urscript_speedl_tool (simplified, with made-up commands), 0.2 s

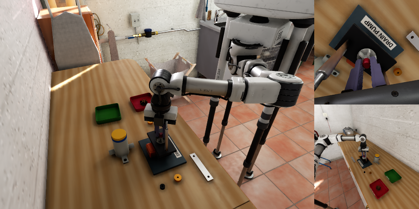R 3 526 522, -1 100 -1, 98 1 -21, 15. Base. Camera 1561, -1 60 80, 100 2 0

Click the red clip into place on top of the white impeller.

speedl(in_tool([0.000, 0.000, 0.000, 0.00, 0.00, 0.00]), a=5)
rq_move(255)
set_base([0.000, 0.000, 0.00])
